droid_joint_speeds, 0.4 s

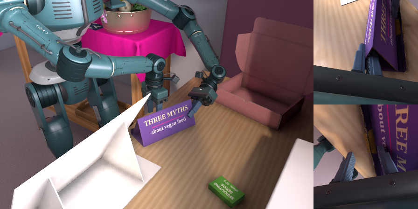R joints 64 -11 -103 72 -112 75 9, 341 140 47, 0 0 -100, 99 -17 0, 45. L joints 40 53 -74 68 143 -58 42, 440 231 47, 5 -87 -50, -91 16 -37, 5. Torso joints 476. Base. Camera 1010 -497 674, -61 59 -54, 69 72 0

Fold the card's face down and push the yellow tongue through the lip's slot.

[0.00, 0.00, 0.00, 0.01, 0.00, 0.00, 0.00, 0.59, 0.00, 0.01, 0.00, 0.00, 0.00, -0.01, 0.00, 0.86, 0.000, 0.000, 0.000, 0.000]
